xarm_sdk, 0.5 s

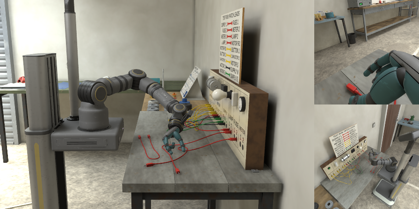R 417 -209 67, 35 -69 -63, -89 -45 0, 28, tips 13 12 104, 13 67 106, 5 36 62. Base. Camera 327 -1383 499, 1 98 -21, 100 -1 0
arm.set_servo_cartesian([417.5, -209.2, 67.0, -180.0, -50.9, -63.2])
arm.set_gripper_position(292)
arm.move_thumb(12.8, 11.5, 104.4)
arm.move_index(13.3, 67.1, 105.7)
arm.move_middle(5.4, 36.4, 62.5)
base.move(0.0, 0.0, 0.0)

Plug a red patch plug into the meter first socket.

arm.set_servo_cartesian([410.4, -224.1, 36.9, -179.9, -58.0, -80.4])
arm.set_gripper_position(293)
arm.move_thumb(12.6, 11.8, 104.5)
arm.move_index(13.3, 67.3, 105.7)
arm.move_middle(5.5, 36.4, 62.6)
base.move(0.0, 0.1, 0.0)
